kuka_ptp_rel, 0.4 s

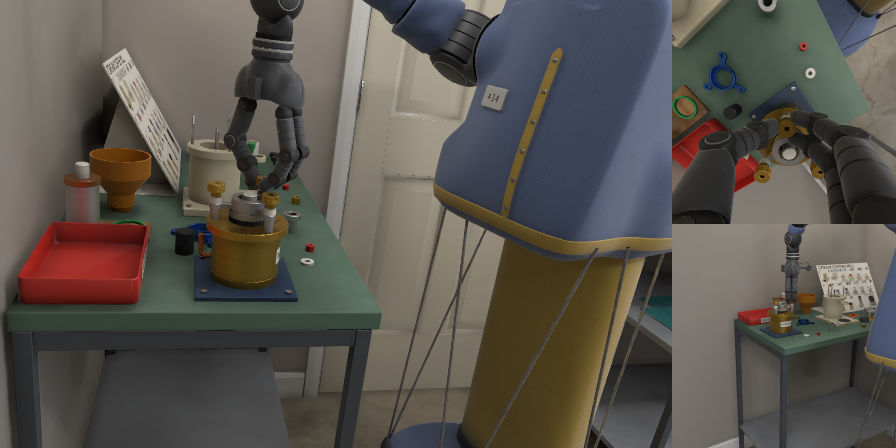R joints 123 26 -113 120 -68 21 59, 631 -53 159, -1 0 -100, -55 84 0, 12, tips 0 -18 176, 15 18 178, -15 16 178. Torso joints 625. Camera 1015 742 400, -53 -78 -33, -85 52 13

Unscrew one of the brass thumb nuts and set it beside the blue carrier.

PTP_REL {A1 1.87, A2 -1.02, A3 -2.45, A4 -0.12, A5 2.43, A6 0.80, A7 -41.45}
GRIP(0.0)
SET_thumb({thumb_x 0.0, thumb_y 1.2, thumb_z 0.3})
